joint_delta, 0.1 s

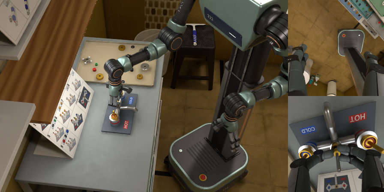R joints 22 -4 69 -3 -91 -39, 537 -205 933, 0 0 -100, 77 64 0, 6, tips 0 -13 129, 12 10 130, -12 11 131. L joints -32 6 130 7 -98 91, 243 249 967, -1 -2 -100, -7 -100 2, 126, tips 0 75 145, 12 -74 147, -12 -74 147. Torso joints 924. Base. Camera 996 778 2244, -34 -55 -76, -84 54 -1

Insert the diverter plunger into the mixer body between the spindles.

R499501502501499500497t500501500i500499500m500496498 B500500500
